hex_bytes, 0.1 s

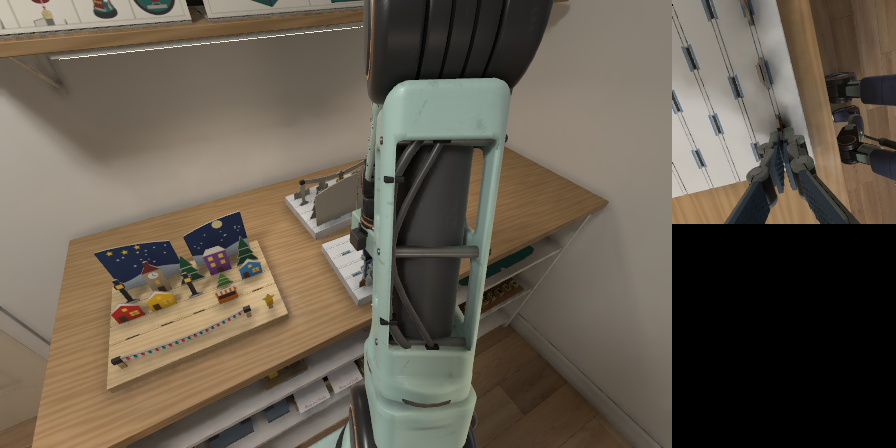R 80 582 444, 0 100 -1, 46 -1 -89, 2. Base. Head -27 43. Camera 636, 0 68 73, 100 0 0

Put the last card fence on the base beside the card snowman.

800800800800800800E67800800800800800
